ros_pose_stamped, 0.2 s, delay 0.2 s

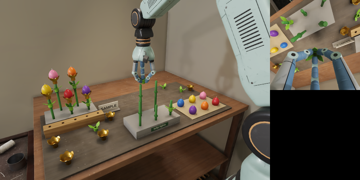R 443 -169 184, 0 -1 -100, 98 20 0, 11, tips 0 -14 146, 12 7 146, -11 6 146. Base. Camera 31 407 452, 57 -71 -41, -79 -62 -2
pose: {position: {x: 0.4430, y: -0.1689, z: 0.1839}, orientation: {x: 0.632, y: 0.775, z: -0.003, w: 0.005}}
gripper: {position: 0.0110}
thumb: {thumb_x: 0.0000, thumb_y: -0.0140, thumb_z: 0.1459}
index: {index_x: 0.0115, index_y: 0.0067, index_z: 0.1455}
middle: {middle_x: -0.0115, middle_y: 0.0062, middle_z: 0.1455}
base: {forward: 0.0000, left: 0.0000, turn_left: 0.000}

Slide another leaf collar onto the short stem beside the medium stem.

pose: {position: {x: 0.3716, y: -0.1240, z: 0.2183}, orientation: {x: 0.603, y: 0.798, z: -0.001, w: 0.000}}
gripper: {position: 0.0000}
thumb: {thumb_x: 0.0000, thumb_y: -0.0033, thumb_z: 0.1406}
index: {index_x: -0.0015, index_y: -0.0023, index_z: 0.1375}
middle: {middle_x: 0.0023, middle_y: -0.0012, middle_z: 0.1375}
base: {forward: -0.0001, left: 0.0000, turn_left: 0.000}
